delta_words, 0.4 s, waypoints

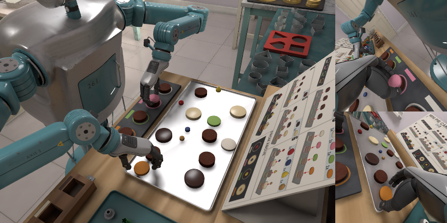R -107 576 381, 0 100 0, 99 0 11, 56, tips 15 12 125, 21 82 126, 4 83 126. L -86 560 652, 0 100 0, 47 0 88, 38, tips 15 -18 124, 21 -71 126, 4 -71 125. Base. Camera 1403, -4 70 72, 100 6 0

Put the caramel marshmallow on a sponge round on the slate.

R down 10 close 1t500500500i500500500m500500500 L down 2 close 4t500498501i500501500m500502499 B500500500
